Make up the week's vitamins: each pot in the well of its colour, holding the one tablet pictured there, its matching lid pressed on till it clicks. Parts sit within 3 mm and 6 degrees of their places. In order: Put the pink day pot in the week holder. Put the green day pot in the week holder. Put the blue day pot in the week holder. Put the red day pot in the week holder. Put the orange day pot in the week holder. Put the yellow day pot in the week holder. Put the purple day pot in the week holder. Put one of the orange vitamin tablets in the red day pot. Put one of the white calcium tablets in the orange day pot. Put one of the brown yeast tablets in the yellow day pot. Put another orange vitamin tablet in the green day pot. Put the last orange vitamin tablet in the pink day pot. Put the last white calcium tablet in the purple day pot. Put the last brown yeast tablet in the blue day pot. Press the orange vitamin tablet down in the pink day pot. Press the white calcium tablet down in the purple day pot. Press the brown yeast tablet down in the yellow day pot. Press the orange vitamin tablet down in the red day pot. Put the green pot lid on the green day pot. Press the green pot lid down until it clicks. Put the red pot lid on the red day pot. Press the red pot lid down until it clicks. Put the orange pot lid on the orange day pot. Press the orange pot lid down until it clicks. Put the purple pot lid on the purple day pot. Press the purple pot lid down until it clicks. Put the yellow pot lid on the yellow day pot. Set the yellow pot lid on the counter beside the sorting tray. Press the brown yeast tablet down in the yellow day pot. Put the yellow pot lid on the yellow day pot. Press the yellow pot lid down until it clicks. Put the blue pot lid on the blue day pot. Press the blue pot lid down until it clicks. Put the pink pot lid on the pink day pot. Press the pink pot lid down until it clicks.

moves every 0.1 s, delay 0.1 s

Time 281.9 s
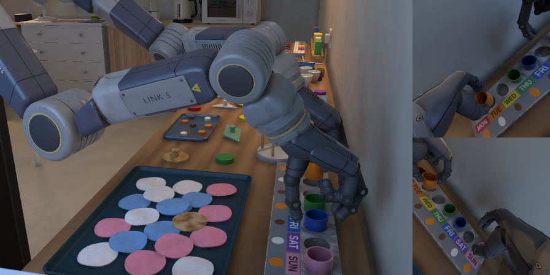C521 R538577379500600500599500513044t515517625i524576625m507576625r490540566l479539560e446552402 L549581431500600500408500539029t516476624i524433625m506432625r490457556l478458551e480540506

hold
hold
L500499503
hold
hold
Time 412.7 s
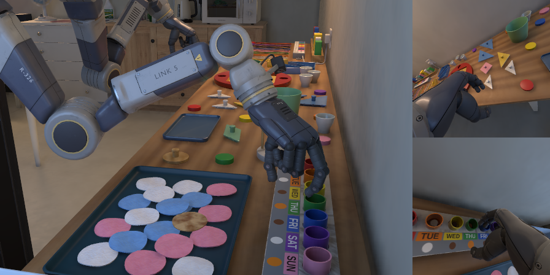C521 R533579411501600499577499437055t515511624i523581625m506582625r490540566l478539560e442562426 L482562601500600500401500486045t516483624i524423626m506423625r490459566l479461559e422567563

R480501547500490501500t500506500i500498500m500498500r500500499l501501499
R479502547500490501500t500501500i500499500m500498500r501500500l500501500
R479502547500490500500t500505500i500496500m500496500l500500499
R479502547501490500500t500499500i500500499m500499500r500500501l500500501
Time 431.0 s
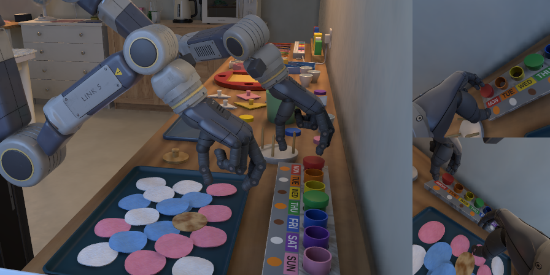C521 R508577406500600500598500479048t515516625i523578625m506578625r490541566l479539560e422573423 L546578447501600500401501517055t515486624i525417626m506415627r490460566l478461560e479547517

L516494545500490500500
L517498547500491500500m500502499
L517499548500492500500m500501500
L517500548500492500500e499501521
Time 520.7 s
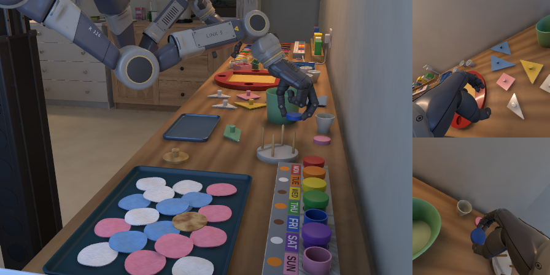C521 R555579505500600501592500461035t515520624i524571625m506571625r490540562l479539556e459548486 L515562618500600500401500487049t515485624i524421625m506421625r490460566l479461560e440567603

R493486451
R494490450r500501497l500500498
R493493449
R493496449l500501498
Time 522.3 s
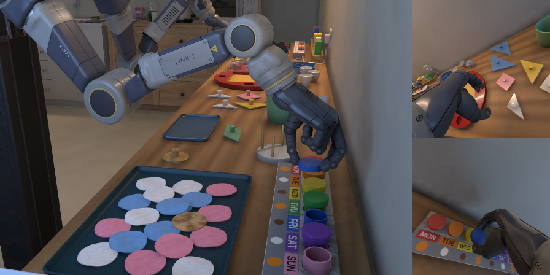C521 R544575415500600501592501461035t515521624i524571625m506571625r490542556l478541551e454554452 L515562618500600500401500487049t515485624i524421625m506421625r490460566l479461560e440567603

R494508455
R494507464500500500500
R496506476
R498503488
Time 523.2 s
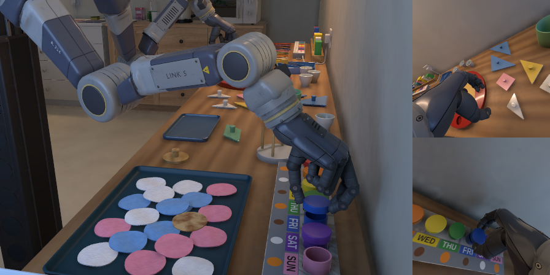C521 R541580393500600500592500461035t515521624i524571625m506571625r490542556l478541551e454550442 L515562618500600500401500487049t515485624i524421625m506421625r490460566l479461560e440567603

hold
R499500501
hold
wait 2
R503502498504500507500
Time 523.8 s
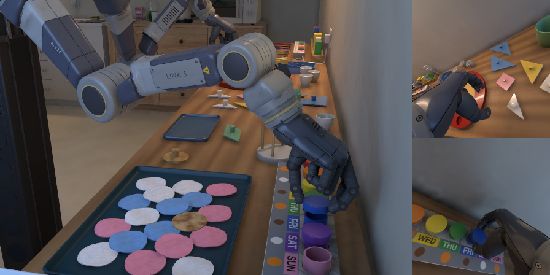C521 R541580393500600500592500461035t515521624i524571625m506571625r490542556l478541551e454550442 L515562618500600500401500487049t515485624i524421625m506421625r490460566l479461560e440567603

R507506497507500513500
R504506497505500510500
R500506500502500504500
R495503502500500500500
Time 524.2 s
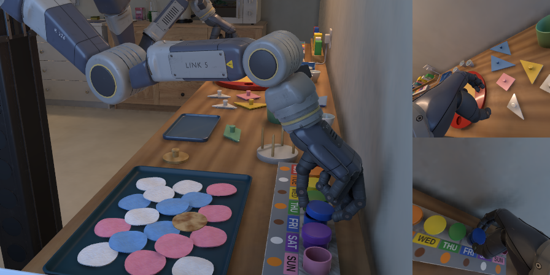C521 R543583392486599507591516461035t515521624i524571625m506571625r490542556l478541551e460540438 L516562618500600500401500487049t515485624i524421625m506421625r490460566l479461560e440567603

R491500503499500497500
R492501503497500493500
R496502502496500490500
R499502500497500492500
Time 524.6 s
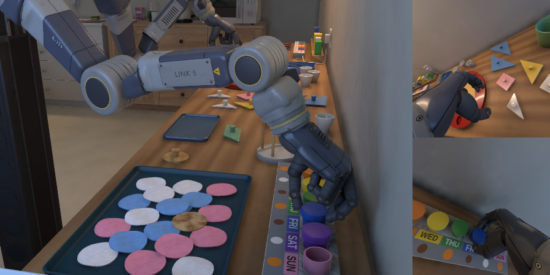C521 R541584393494600504592508461035t515521624i524571625m506571625r490542556l478541551e457546440 L515562618500600500401500487049t515485624i524421625m506421625r490460566l479461560e440567603

R501501499499500496500t500509498i499495499m500496499r500501500
Rt500503500i500498500m500499500
Rt500499500i500501500m500501500r500499500
R499497500t500498500i500502500m500502500r500499500
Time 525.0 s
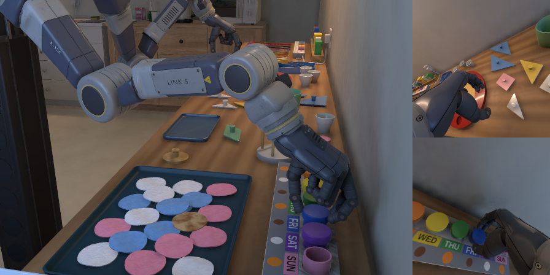C521 R541584393499600503592502461037t515519624i524571626m506572625r490543556l478541551e454550442 L515562618500600500401500487049t515485624i524421625m506421625r490460566l479461560e440567603

R499495500t500497500i500504500m500503500
R498492500t500496500i500504500m500504500
R495489501t500497500i500505500m500505500r500500503l500500503
R486492505499500499500r500499504l500499503
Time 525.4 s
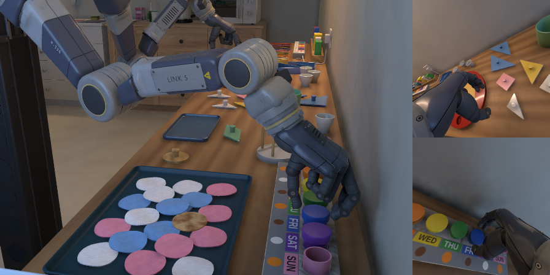C521 R541582393499600503592502461045t515516624i524575626m506576625r490542556l478541551e455550442 L515562618500600500401500487049t515485624i524421625m506421625r490460566l479461560e440567603

R478498509498500499500r500499507l501498506
R482503507
R491504503r500499504l500500503
R497507501r500500502l500500502
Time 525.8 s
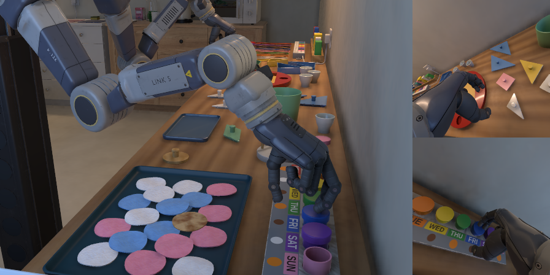C521 R534581396500600500592500461048t515515624i524578626m506578625r490541564l479539557e450556445 L515562618500600500401500487049t515485624i524421625m506421625r490460566l479461560e440567603

R499509500r500500502
R499512500
R498516500
R498520500i500502500
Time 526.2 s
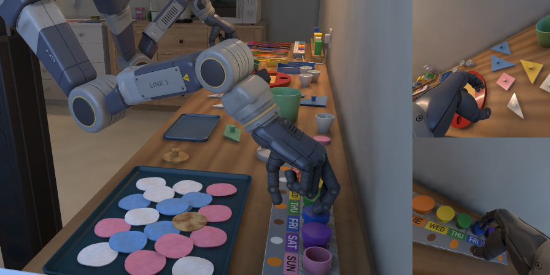C521 R535582396502600500592498461047t515515624i524577625m506577625r490540566l478539559e449557446 L515562619500600500401500487049t515485624i524421625m506421625r490460566l479461560e440567602

R497523500501500503500i500503500m500502501
Ri500504501m501504502
R496522501i500505501
Ri500505502m501505503
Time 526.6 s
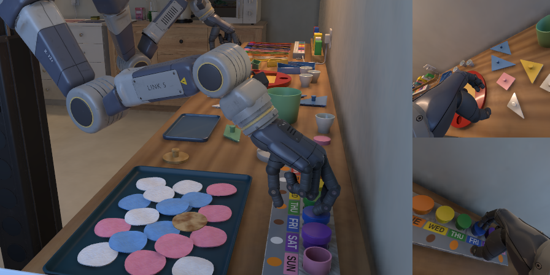C521 R535583396505600498592495461046t515515624i524576624m506576624r490540566l478539559e448558446 L515562619500600500401500487049t515485624i524421625m506421625r490460566l479461560e440567602

Ri500506502
R496519501i500507502m501506503
R497508500
R498495501t500499500i500508501m501508502
R500487505502498504500i500507500
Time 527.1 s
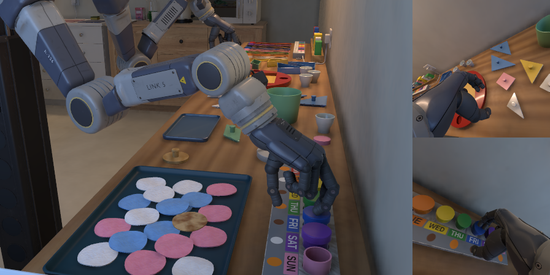C521 R534582396504600499592496461048t515515624i524578626m506578625r490540566l478539559e448557446 L515562619500600500401500487049t515485624i524421625m506421625r490460566l479461560e440567602

R503483511501496502500i500501500
R507485525500495500500i500497499m499498499
R511492539500493500500i500496499m499496499
R514497546500493500500
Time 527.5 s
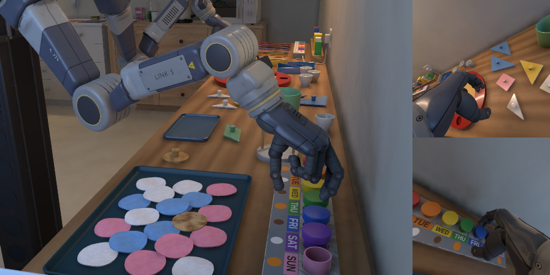C521 R536578400500600500593500464055t515514624i524583626m507584627r490540566l478539559e451556447 L516562618500600500401500487049t515485624i524421625m506421625r490460566l479461560e440567603

R516499548500493500500i500499500
R517499548500494499500
R516500547500494499500
R516500548500494499500
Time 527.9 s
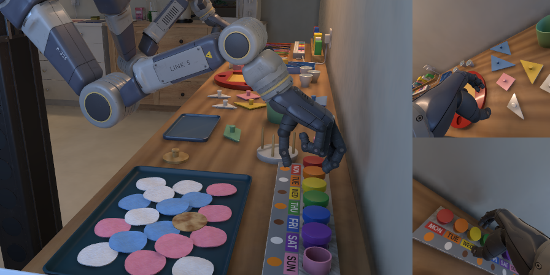C521 R544576423501600500597499475051t515514624i524580625m506581626r490540566l478539559e452557453 L515562618500600500401500487049t515485624i524421625m506421625r490460566l479461560e440567603

R516500548500494499500
R516501548500494500500
R516502548501494500500
R516502547501494499500
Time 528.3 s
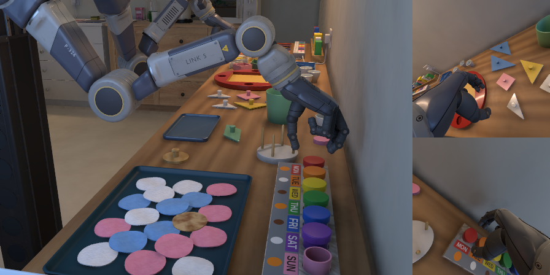C521 R552577445501600500599499485051t515514624i524580625m506580626r490540566l478539559e455556460 L515562618500600500401500487049t515485624i524421625m506421625r490460566l479461560e440567603

R515503547500494499500
R515503547500494499500
R516503547500494499500
R516504547500494499500
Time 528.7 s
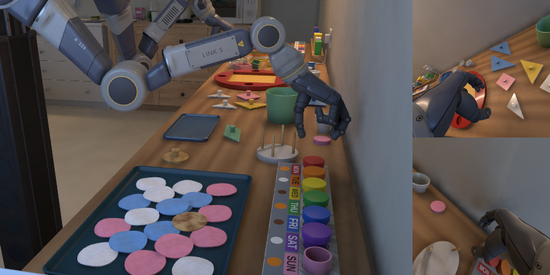C521 R560578466502600500600498494051t515514624i524580625m506580626r490540566l478539559e459552466 L515562618500600500401500487049t515485624i524421625m506421625r490460566l479461560e440567603

R515505547500493499500
R515506545501493499500
R514507542501493499500
R510508532500494499500
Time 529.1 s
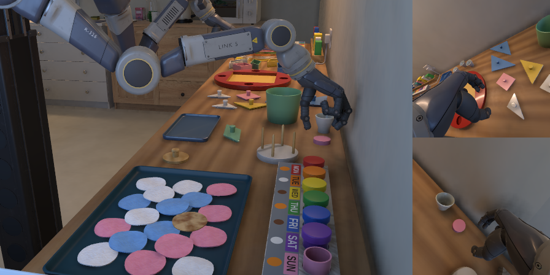C521 R567581487502600500600498504051t515514624i524580625m506580626r490540566l478539559e464545473 L515562618500600500401500487049t515485624i524421625m506421625r490460566l479461560e440567603

R506508521500495499500
R502505510501497499500
hold
hold
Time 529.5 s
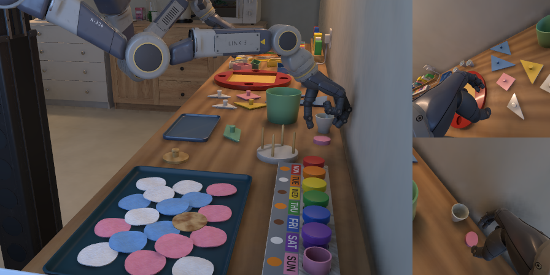C521 R571584498503600500599497512051t515514624i524580625m506580626r490540566l478539559e467539477 L515562618500600500401500487049t515485624i524421625m506421625r490460566l479461560e440567602

R498499498500500500500
R499501499
R499511499
R498521499
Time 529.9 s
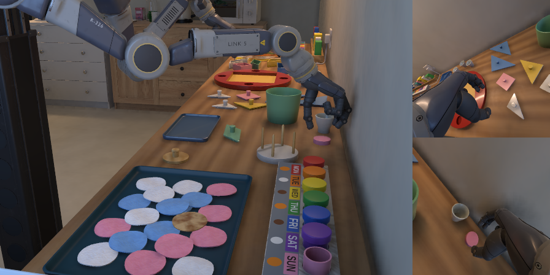C521 R571585498503600501599497512051t515514624i524580625m506580626r490540566l478539559e467539477 L515562618500600500401500487049t515485624i524421625m506421625r490460566l479461560e440567602

R498521499
R498514499t500504500i500496500m500495500
R498506500t500505500i500495500m500494500
R498503500i500495500m500494500
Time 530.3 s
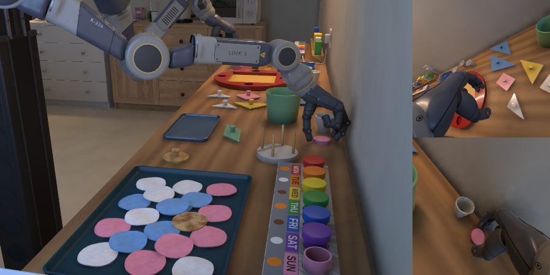C521 R571593498503600501599497512049t515515624i524579625m506579626r490540566l478539559e467539477 L515562618500600500401500487049t515485624i524421625m506421625r490460566l479461560e440567603

Rt500504500i500495500m500494500
Ri500495500m500494500
Rt501504500i500495500m500494500
R499499498t501500500i500495500m500499499
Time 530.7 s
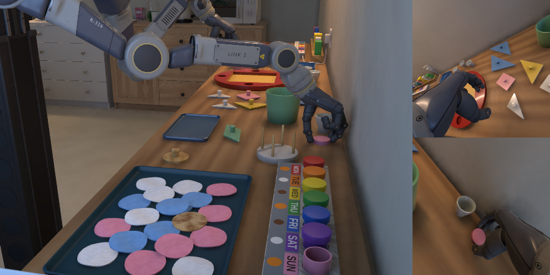C521 R571594498503600501599497512040t514518624i524573625m506572626r490540566l478539559e467539477 L515562618500600500401500487049t515485624i524421625m506421625r490460566l479461560e440567602

R498492496500501500500i500495500
R496483492500503500500t500506499i500499500m500496499
R493478478500505499500t500513498i499498499m500494499r500500498l501500498
R489477464500507500500r500500497
